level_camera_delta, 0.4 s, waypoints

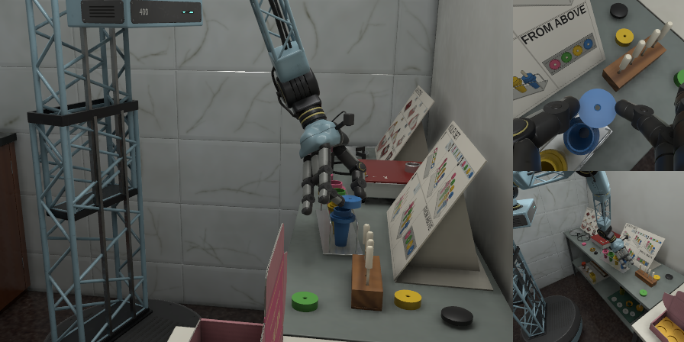R 202 379 1175, 38 78 -49, -77 -2 -63, 43, tips 0 -35 176, 30 103 173, 0 31 178, -30 103 173. Camera 527, 0 27 96, 100 0 0

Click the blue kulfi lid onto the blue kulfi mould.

R493514543500500500485t500506499i500505497m500491498r500505497
